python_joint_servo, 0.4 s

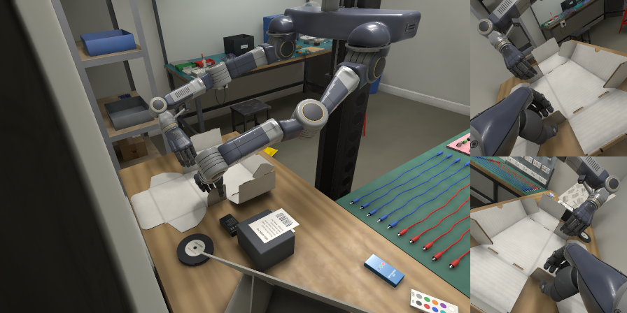R joints 9 76 -78 15 116 -88 -89, 604 -106 56, -17 4 -98, -5 100 5, 23, tips 15 28 124, 21 66 126, 4 66 125, -13 66 122, -28 68 109. L joints 8 75 -58 11 96 -92 -92, 605 123 55, -18 -4 -98, 6 100 -5, 23, tips 15 -28 125, 21 -66 125, 4 -65 125, -12 -66 122, -27 -68 110. Torso joints 542. Base. Camera 880 787 637, -39 -75 -54, -86 51 -7
right.servo_j([0.158, 1.324, -1.369, 0.258, 2.016, -1.529, -1.550])
right.gripper.move(0.023)
right.move_thumb(0.015, 0.028, 0.124)
right.move_index(0.021, 0.066, 0.126)
right.move_middle(0.004, 0.066, 0.125)
right.move_ring(-0.013, 0.066, 0.122)
right.move_little(-0.028, 0.068, 0.109)
left.servo_j([0.138, 1.303, -1.020, 0.184, 1.673, -1.602, -1.603])
left.gripper.move(0.023)
left.move_thumb(0.015, -0.028, 0.125)
left.move_index(0.021, -0.066, 0.125)
left.move_middle(0.004, -0.065, 0.125)
left.move_ring(-0.012, -0.066, 0.122)
left.move_little(-0.027, -0.068, 0.110)
torso.move(0.542)
base.move(0.000, 0.000, 0.000)

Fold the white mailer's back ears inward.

right.gripper.move(0.012)
right.move_thumb(0.015, 0.033, 0.124)
right.move_index(0.021, 0.059, 0.125)
right.move_middle(0.004, 0.062, 0.125)
right.move_ring(-0.013, 0.060, 0.122)
right.move_little(-0.028, 0.062, 0.109)
left.gripper.move(0.011)
left.move_thumb(0.015, -0.035, 0.125)
left.move_index(0.021, -0.062, 0.125)
left.move_middle(0.004, -0.061, 0.125)
left.move_ring(-0.012, -0.060, 0.122)
left.move_little(-0.027, -0.061, 0.110)
